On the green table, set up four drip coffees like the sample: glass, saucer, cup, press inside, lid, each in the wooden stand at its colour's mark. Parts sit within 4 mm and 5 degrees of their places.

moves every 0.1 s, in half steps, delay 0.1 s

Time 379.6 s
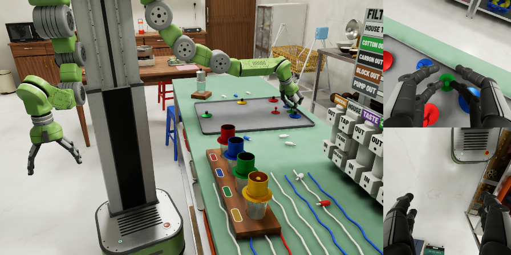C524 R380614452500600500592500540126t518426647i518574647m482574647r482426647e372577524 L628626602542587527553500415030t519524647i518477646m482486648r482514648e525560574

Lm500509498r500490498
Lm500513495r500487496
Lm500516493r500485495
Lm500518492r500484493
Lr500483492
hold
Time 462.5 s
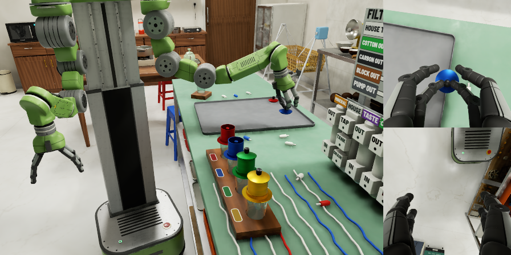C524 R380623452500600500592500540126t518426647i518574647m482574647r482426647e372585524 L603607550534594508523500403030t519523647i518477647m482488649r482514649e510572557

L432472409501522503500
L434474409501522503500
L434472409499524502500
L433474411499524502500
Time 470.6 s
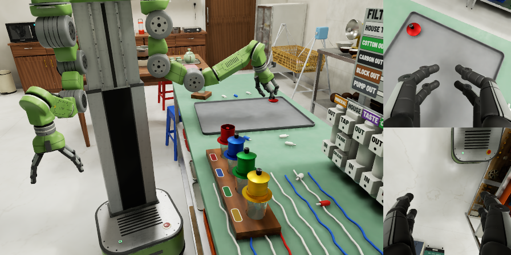C524 R380623452500600500592500540126t518426647i518574647m482574647r482426647e372585524 L593607593538589524553500415030t519523647i518477647m482477647r482523647e496579568

L541518599503482497500
L543516600502484496500
L543516600502484496500
L541518599504484495500
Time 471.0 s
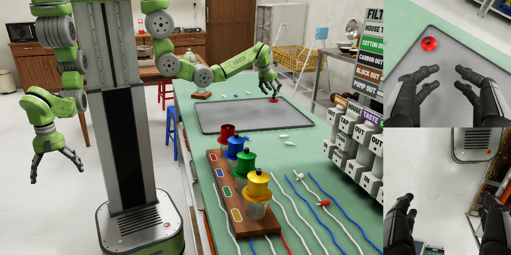C524 R380623452500600500592500540126t518426647i518574647m482574647r482426647e372585524 L600611612536589529562500422030t519523647i518477647m482477647r482523647e506576575

L541516599504486495500
L539516599503488497500
L537514589502488496500
L531514576502490496500
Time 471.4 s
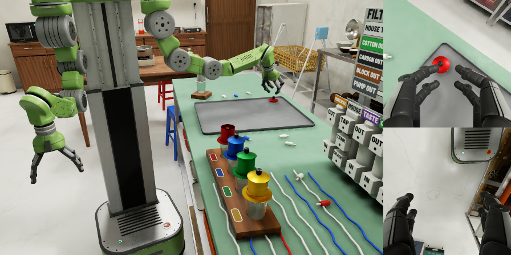C524 R380623452500600500592500540126t518426647i518574647m482574647r482426647e372585524 L610616635534588535571501429030t519523647i518477647m482477647r482523647e516570584

L523508555503494497500
L514504534
L505500513
L501498503501500498500
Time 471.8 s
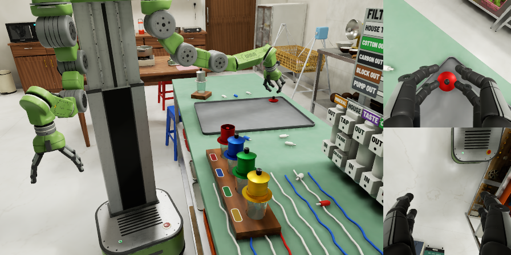C524 R380623452500600500592500540126t518426647i518574647m482574647r482426647e372585524 L615618646533587537574501432030t519523647i518477647m482477647r482523647e523564591

hold
hold
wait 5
L498498499
hold
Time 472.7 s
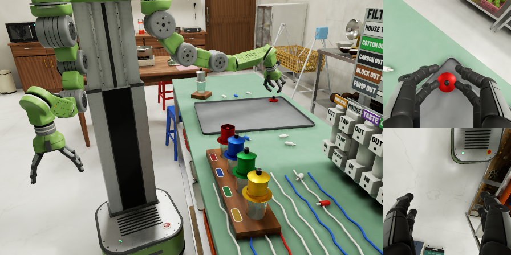C524 R380623452500600500592500540126t518426647i518574647m482574647r482426647e372585524 L615618646534587537574500433030t519523647i518477647m482477647r482523647e523563591

hold
L496506498
L496516498
L496530498
L498534499
L496532498
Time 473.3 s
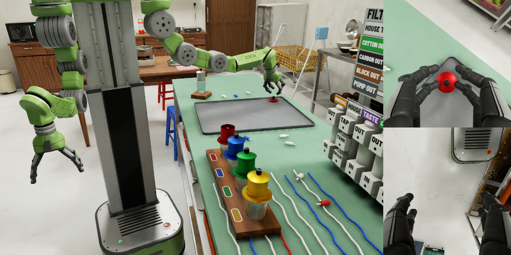C524 R380623452500600500592500540126t518426647i518574647m482574647r482426647e372585524 L615621646533587537574500433030t519523647i518477647m482477647r482523647e523564591

L496522498
L496512498
hold
hold
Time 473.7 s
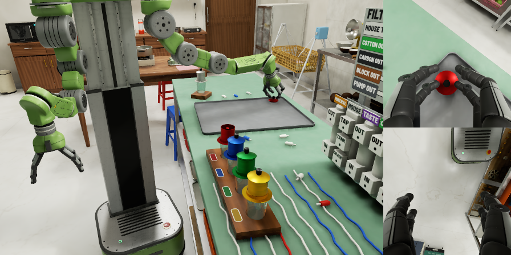C524 R380623452500600500592500540126t518426647i518574647m482574647r482426647e372585524 L615627646533587537574500433030t519523647i518477647m482477647r482523647e523565591

Lm500509500r500491500
Lm500509501r500491501
Lm500509501r500491501
Lm500510500r500490500
hold
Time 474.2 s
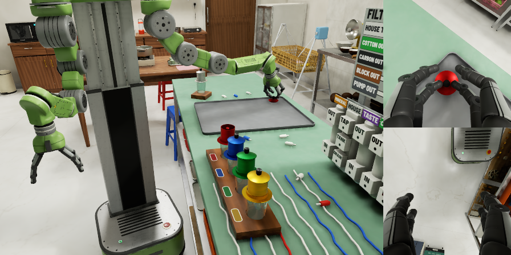C524 R380623452500600500592500540126t518426647i518574647m482574647r482426647e372585524 L615627645534587537574500433030t519523647i518477647m482484647r482515648e523565591

Lm500510498r500490498
Lm500513496r500488496
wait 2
L498486499
L499468497
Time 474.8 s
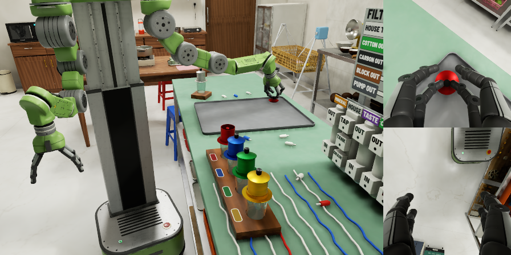C524 R380623452500600500592500540126t518426647i518574647m482574647r482426647e372585524 L615627645534587537574500433030t519523647i518477647m482487649r482513649e523565591

L496448490
L489440474500504500500
L485446444500508500500
L476462416500512500500
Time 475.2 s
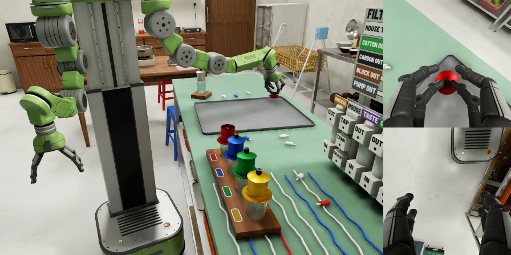C524 R380623452500600500592500540126t518426647i518574647m482574647r482426647e372585524 L614618643534587537573500432030t519523647i518477647m482487649r482513649e521566589

L471474399500514500500
L469476394500516500500
L467478391499516502500
L463478391499516502500
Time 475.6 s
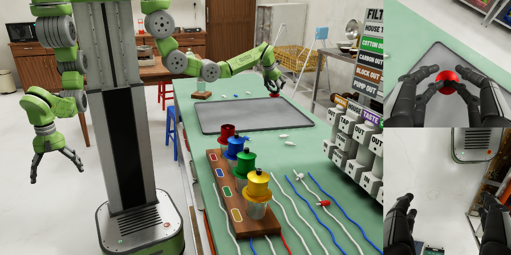C524 R380623452500600500592500540126t518426647i518574647m482574647r482426647e372585524 L609611623538586534566500425030t519523647i518477647m482487649r482513649e513573580

L461478395499518502500
L460478394499518502500
L460478394499518502500
L457478395499520502500
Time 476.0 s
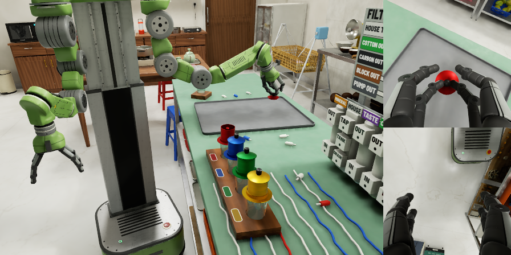C524 R380623452500600500592500540126t518426647i518574647m482574647r482426647e372585524 L601607601542586529556500417030t519523647i518477647m482487649r482513649e503578571

L455478395499522502500
L453478396497522501500
L450478397497522501500
L449478399499522502500
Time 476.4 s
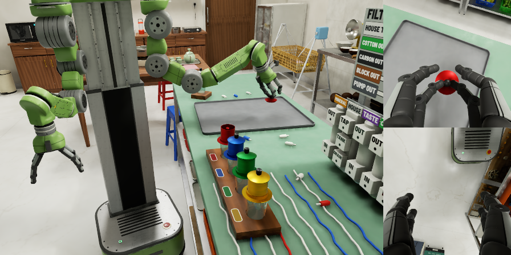C524 R380623452500600500592500540126t518426647i518574647m482574647r482426647e372585524 L594603582545586523545500411030t519523647i518477647m482487649r482513649e494580564

L448478400499524502500
L447478400499526502500
L446478401500526500500
L444478401500526500500
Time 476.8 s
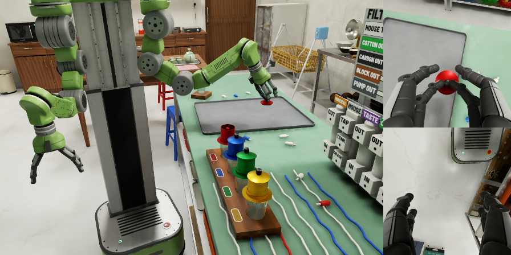C524 R380623452500600500592500540126t518426647i518574647m482574647r482426647e372585524 L583599560548586515530500405030t519523647i518477647m482487649r482513649e485580560

L443476403499528502500
L441476404497528501500
L440478405497530501500
L440478405499530502500
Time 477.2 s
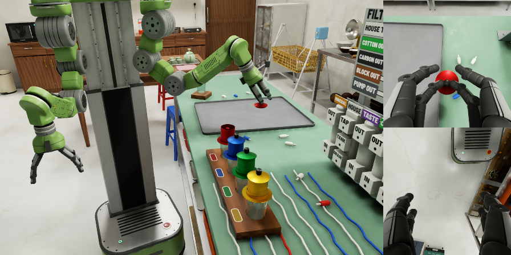C524 R380623452500600500592500540126t518426647i518574647m482574647r482426647e372585524 L572594540550586506511501401030t519523647i518477647m482487649r482513649e478580558

L439476407499530502500
L437476407499530502500
L435476408497532501500
L435476408497532501500
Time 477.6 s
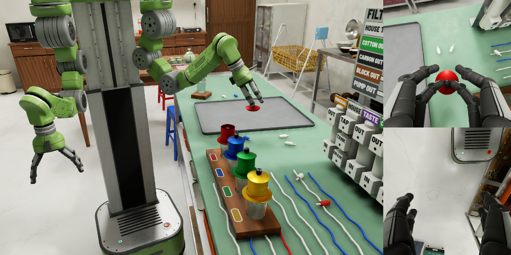C524 R380623452500600500592500540126t518426647i518574647m482574647r482426647e372585524 L558589517550586495488501401030t519523647i518477647m482487649r482513649e474578557

Re500498500 L434478409499532502500e498496484
L431478411500532500500e499494482
L430484412500532500500e496494483
L431492415499532502500e496496483
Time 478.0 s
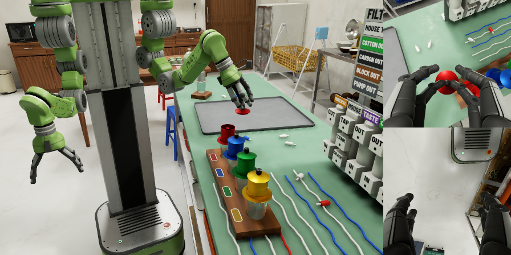C524 R380623452500600500592500540126t518426647i518574647m482574647r482426647e372585524 L544584498548586484466501406030t519523647i518477647m482487649r482513649e473576553

Re500498500 L443508429499528502500e495506485
L455520447497520501500
L474528470497512501500
L486526488
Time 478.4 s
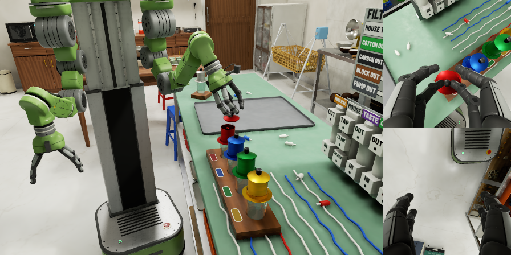C524 R380623452500600500592500540126t518426647i518574647m482574647r482426647e372585524 L532585482544587475449501414030t519523647i518477647m482487649r482513649e471577550

L494516498
L497506501500502500500
L499500502
hold
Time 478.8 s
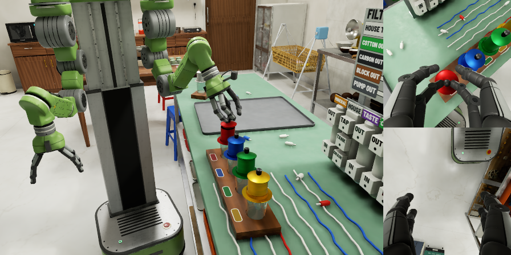C524 R380623452500600500592500540126t518426647i518574647m482574647r482426647e372585524 L530589480543587474447500415030t519523647i518477647m482487649r482513649e471579551

hold
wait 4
L501500503
hold
hold
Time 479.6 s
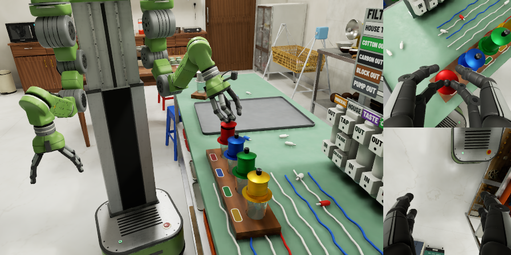C524 R380623452500600500592500540126t518426647i518574647m482574647r482426647e372585524 L530589481542587474447500415030t519523647i518477647m482487649r482513649e471579551

L498498504
hold
hold
L497502503
L494506504
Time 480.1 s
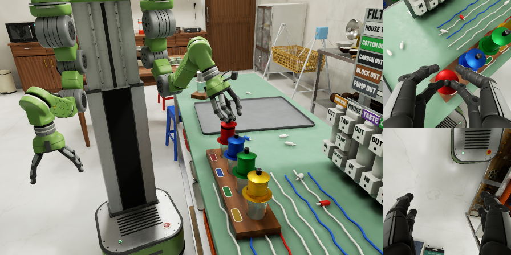C524 R380623452500600500592500540126t518426647i518574647m482574647r482426647e372585524 L530589481542587473447500415030t519523647i518477647m482487649r482513649e471579551

L494510504
L497510503
L498510504
L499508502
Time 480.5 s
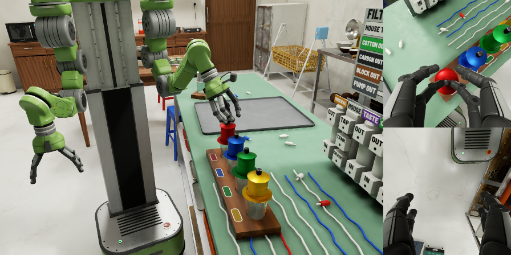C524 R380623452500600500592500540126t518426647i518574647m482574647r482426647e372585524 L529591481542587474447500415030t519523647i518477647m482487649r482513649e470580552

hold
L499500502
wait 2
Lm500507498r500493498
L501498503m500501500r500499500
L501496503t500501500i500499500m500499500r500501500
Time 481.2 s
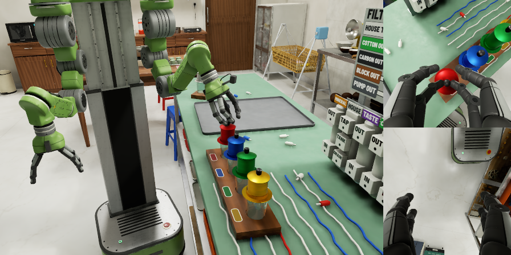C524 R380623452500600500592500540126t518426647i518574647m482574647r482426647e372585524 L529592481542587473447500416030t519523647i518477647m482487649r482513649e470580553

L499496502t500502500i500498500m500499500r500501500
L499496502t500503500i500497500m500498499r500502499
L499494502t500503500i500496500m500498499r500502499
L498486504t500507500i500493500m500491499r500509499
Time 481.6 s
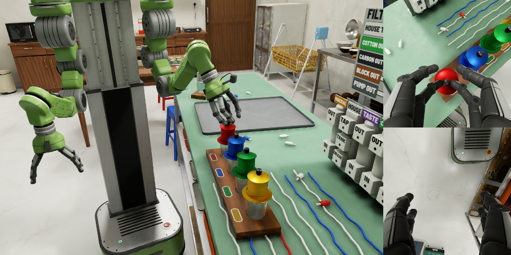C524 R380623452500600500592500540126t518426647i518574647m482574647r482426647e372585524 L529592481542587474447500415033t519525647i518475647m482485649r482515649e470580553

L496478505t500511500i500488500m500482499r500517499
L487464510t500515500i500484500m500478499r500521499
L473456517500502500500t500516500i500482500m500479499r500521499
L451464534500506500500t500510500i500489500r500514499
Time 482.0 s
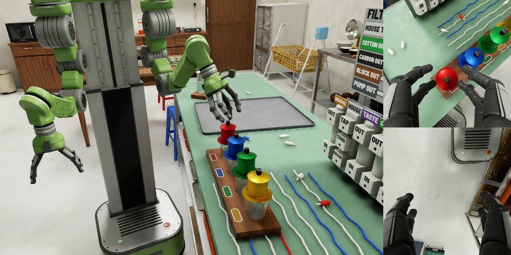C524 R380623452500600500592500540126t518426647i518574647m482574647r482426647e372585524 L528586482542586473446500416062t519539647i518461647m482467648r482533648e470578552

L431480551500508500500t500503500i500496500m500493499r500507499
L416492560500510500500t500498499i500501499
L411498563500512500500i500503500
L417500559501512503500i500503500
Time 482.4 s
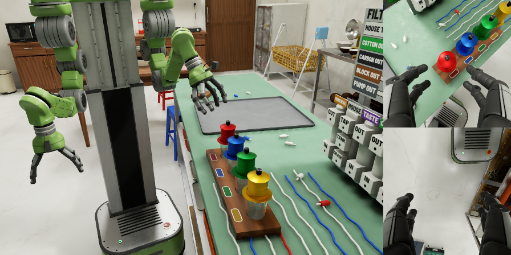C524 R380623452500600500592500540126t518426647i518574647m482574647r482426647e372585524 L513582492541586470441500419073t519544647i518455646m482457647r482543647e463577563

L428500552501512503500
L450500537502510501500
L468502524502506501500
L485502511
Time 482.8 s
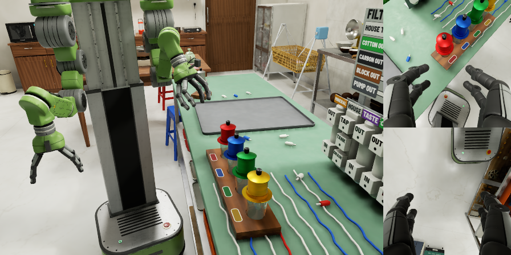C524 R380623452500600500592500540126t518426647i518574647m482574647r482426647e372585524 L500582502539586467435500424070t519543646i518457647m482457647r482543647e458577579

hold
L499500502
hold
L500498500t500497501i500503500m500503500r500497500
L505500489t500491501i500508500m500508500r500492500
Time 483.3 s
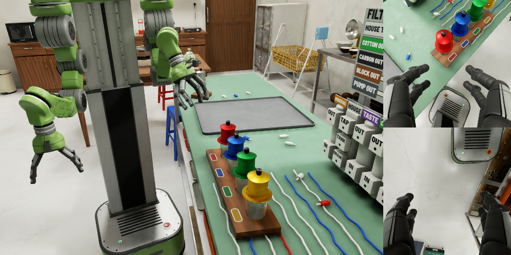C524 R380623452500600500592500540126t518426647i518574647m482574647r482426647e372585524 L499582503538586467435500424070t519543646i518457647m482457647r482543647e458576581

L513500473501500503500t500488500i500512500m500512500r500488500
L528498449503502503500t500488500i500512500m500512500r500488500
L539498427503502503500t500488500i500512500m500512500r500488500
L548496412503502503500t500496499i500505499m500505499r500495499
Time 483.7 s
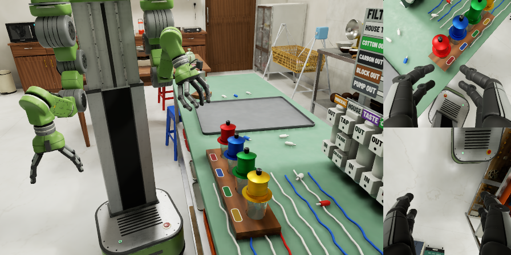C524 R380623452500600500592500540126t518426647i518574647m482574647r482426647e372585524 L502582497537587468434500425048t519532647i518467647m482467647r482533647e460576574

L551496404502502505500t500485496i500521494m500521494r500479494
L552496401502500505500t500497500i500504500m500504500r500496500
L553496403503500503500t500491498i500512497m500512497r500488497
L552494402501502503500t500504502i500494503m500494503r500506503
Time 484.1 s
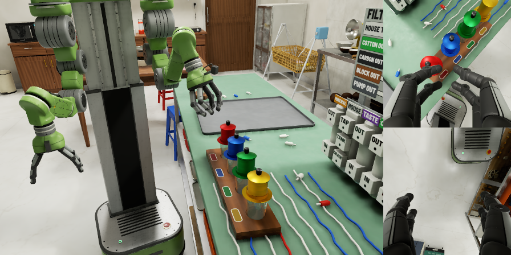C524 R380623452500600500592500540126t518426647i518574647m482574647r482426647e372585524 L513582475533590472434500425022t519519645i518482645m482482645r482518645e468572552

L552494402500502504500
L552496402500502504500
L552496402501500503500
L552498402501500503500t500501500r500501500
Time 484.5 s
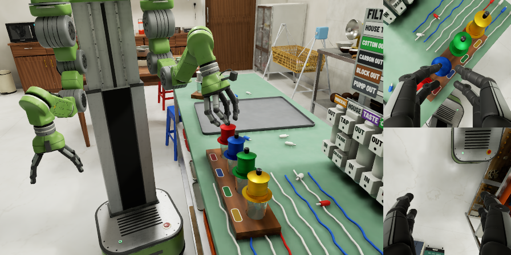C524 R380623452500600500592500540126t518426647i518574647m482574647r482426647e372585525 L524582454529592475434500425029t519522647i518477647m482477647r482522647e477566532

L553500405501502503500
L548502412500502504500
L541504424
L529504447499500502500
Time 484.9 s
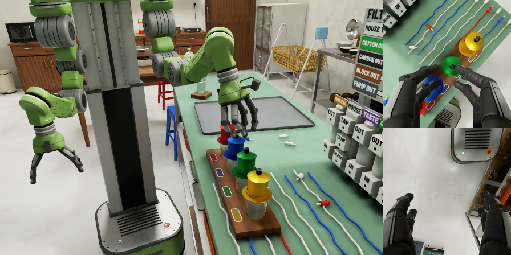C524 R380623452500600500592500540126t518426647i518574647m482574647r482426647e372585525 L534582435526594478433501425030t519523647i518477647m482477647r482523647e487557514

L516502468
L506500485
hold
hold
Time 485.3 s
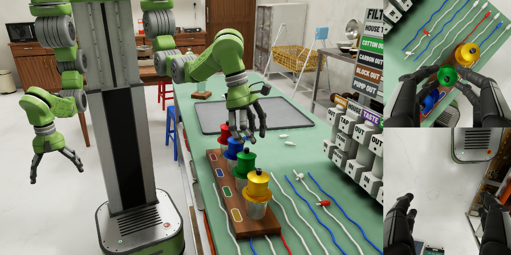C524 R380623452500600500592500540126t518426647i518574647m482574647r482426647e372585525 L538583428525594478433500425030t519523647i518477647m482477647r482523647e490552507

hold
hold
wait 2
L501506503
L502516501
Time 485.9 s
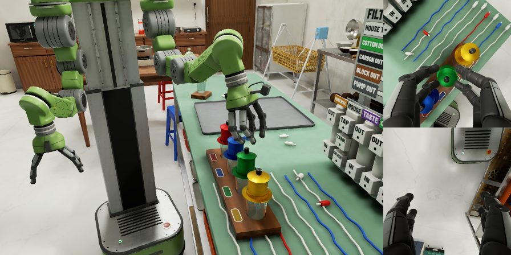C524 R380623452500600500592500540126t518426647i518574647m482574647r482426647e372585525 L537583428525594477433500425030t519523647i518477647m482477647r482523647e490553507

L501530503
L501534503
L499532502
L499524502
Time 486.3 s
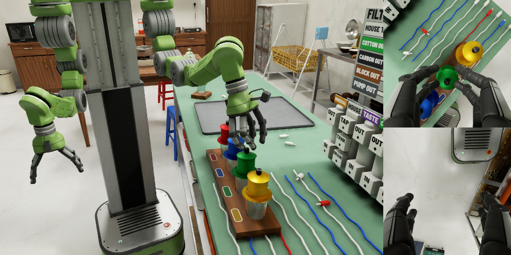C524 R380623452500600500592500540126t518426647i518574647m482574647r482426647e372585525 L538589428525594477433500425030t519523647i518477647m482477647r482523647e490556508

L499512502
L499502502
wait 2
Lm500509501r500491501
hold
